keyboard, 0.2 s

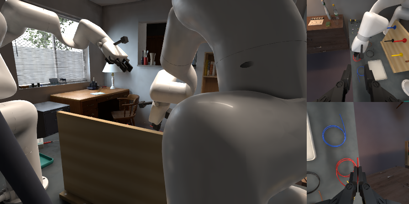R 27 285 735, -10 90 42, 48 -32 81, 2. L -134 18 816, 66 63 -41, -53 0 -85, 30. Camera 1299, 1 23 97, 100 -3 0

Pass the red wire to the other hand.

R> r41 s11 i7 e4 j2 x2 L> d7 f3 s4
